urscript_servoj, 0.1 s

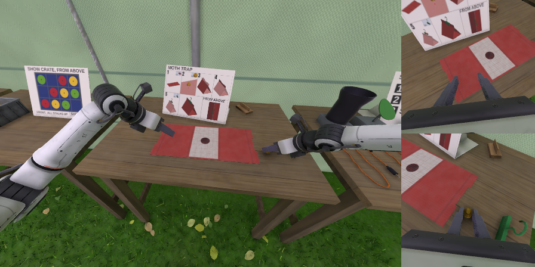R joints -65 134 34 98 -104 19 41, 600 -262 30, 54 23 -81, 39 -92 0, 26. L joints 47 41 -34 110 -128 88 20, 570 202 125, 53 -22 -82, -39 -92 0, 60. Torso joints 366. Base. Head 6 41. Camera 154 9 493, 75 8 -66, 10 -99 0
servoj([-1.1301, 2.3455, 0.5863, 1.7172, -1.8197, 0.3233, 0.7132]) # right
rq_move(202) # right
servoj([0.8287, 0.7134, -0.5933, 1.9150, -2.2340, 1.5407, 0.3496]) # left
rq_move(135) # left
set_torso([0.366])
set_base([0.000, 0.000, 0.0000])
set_head([0.1004, 0.7237])

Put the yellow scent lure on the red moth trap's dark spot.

servoj([-1.0418, 2.2346, 0.5506, 1.8319, -1.9322, 0.3368, 0.7676]) # right
rq_move(214) # right
servoj([0.8291, 0.7132, -0.5934, 1.9161, -2.2342, 1.5418, 0.3504]) # left
set_base([0.000, 0.000, 0.0003])
